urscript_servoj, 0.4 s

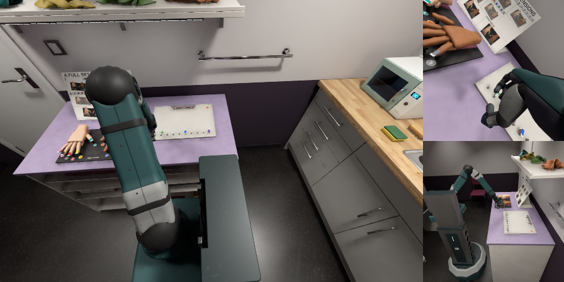R joints 74 34 114 -1 -1, 225 -510 80, -3 7 -100, 30 -95 -7, 18, tips 17 23 106, 17 70 108, 6 43 74. Torso joints 656. Base. Head -94 52. Camera -65 97 781, -4 -62 -78, -100 7 0
servoj([1.2854, 0.5958, 1.9981, -0.0242, -0.0228])
rq_move(206)
set_thumb([0.017, 0.023, 0.106])
set_index([0.017, 0.070, 0.108])
set_middle([0.006, 0.043, 0.074])
set_torso([0.656])
set_base([0.000, 0.000, 0.0000])
set_head([-1.6366, 0.9015])

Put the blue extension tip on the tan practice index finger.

servoj([1.5092, 0.6284, 1.9685, -0.0853, -0.0624])
set_base([0.000, 0.000, -0.0001])
